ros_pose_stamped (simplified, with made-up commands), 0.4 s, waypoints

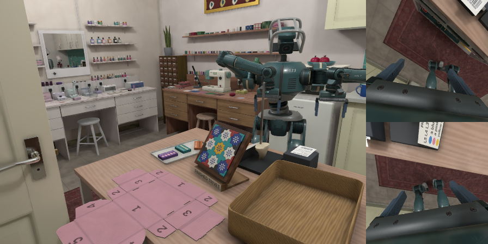R 414 -51 207, 0 0 -100, 0 -100 0, 110. L 401 258 200, 0 0 -100, 0 -100 0, 110. Base. Camera 1817 79 557, -87 -40 -29, -41 91 -4
right_pose: {position: {x: 0.4138, y: -0.0507, z: 0.2065}, orientation: {x: 1.000, y: 0.000, z: 0.000, w: 0.000}}
right_gripper: {position: 0.1100}
left_pose: {position: {x: 0.4007, y: 0.2585, z: 0.1996}, orientation: {x: 1.000, y: 0.000, z: 0.000, w: 0.001}}
left_gripper: {position: 0.1100}
base: {forward: 0.0000, left: 0.0000, turn_left: 0.000}

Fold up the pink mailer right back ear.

right_pose: {position: {x: 0.4136, y: -0.0510, z: 0.2067}, orientation: {x: 1.000, y: 0.000, z: 0.000, w: 0.000}}
left_pose: {position: {x: 0.4004, y: 0.2581, z: 0.1999}, orientation: {x: 1.000, y: 0.000, z: 0.000, w: 0.000}}
base: {forward: -0.0160, left: -0.0429, turn_left: 0.040}
